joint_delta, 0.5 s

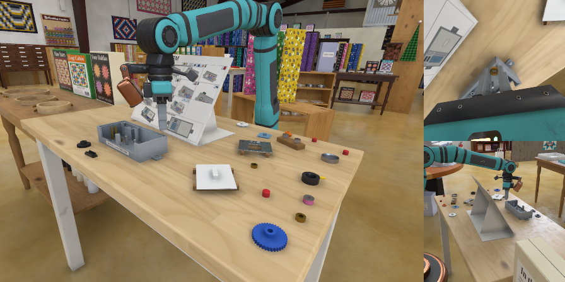R joints 5 12 94 1 75 35, 767 -56 85, 0 1 -100, 64 77 1, 17. Base. Camera 1200 398 277, -78 -51 -36, -56 83 4

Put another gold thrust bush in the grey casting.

R582558437496503419483 B500500500
